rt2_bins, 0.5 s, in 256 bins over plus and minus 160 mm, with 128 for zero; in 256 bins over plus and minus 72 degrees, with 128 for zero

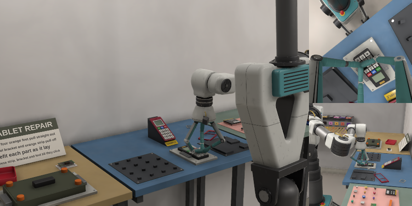R 413 -111 -4, 1 0 -100, 94 34 1, 0, tips 0 -5 166, 6 4 167, -6 4 167. Base. Camera -651 942 608, 76 -59 -26, -62 -79 -1

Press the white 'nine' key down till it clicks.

0 128 128 124 128 128 128 229 128 141 116 111 119 113 145 118 113 128 128 128
